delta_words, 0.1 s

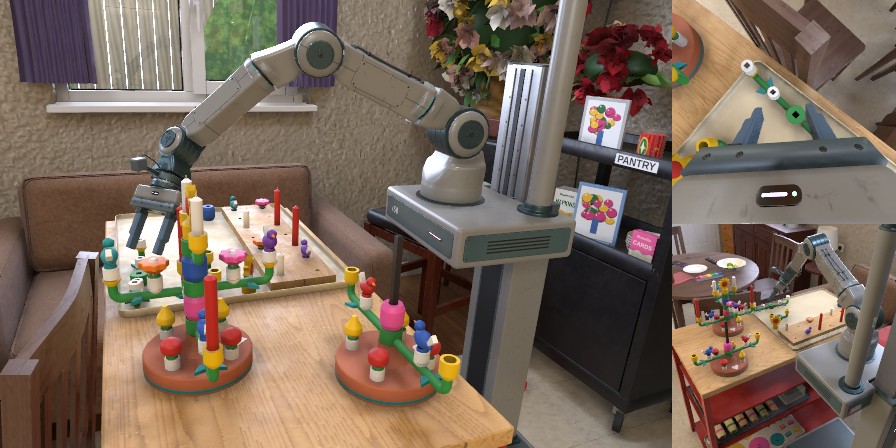R -372 401 997, -22 83 -52, -91 2 41, 59. Base. Camera 493, 1 32 95, 100 -4 0

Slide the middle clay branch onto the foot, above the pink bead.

R left 18 down 31 away 2 cw 4
